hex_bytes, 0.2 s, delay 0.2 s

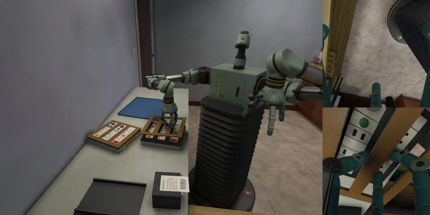R 50 556 930, 8 100 -2, 96 -8 -27, 36, tips 0 -21 147, 23 17 150, -23 17 150. L 417 364 627, 0 100 0, -70 0 72, 142, tips 0 82 147, 71 -41 147, -71 -41 147. Base. Camera 658, -1 43 90, 100 1 0

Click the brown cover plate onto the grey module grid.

800800800800800800D9E800800800800800800800800800800800800800800800000800800800800800800800800800800800800
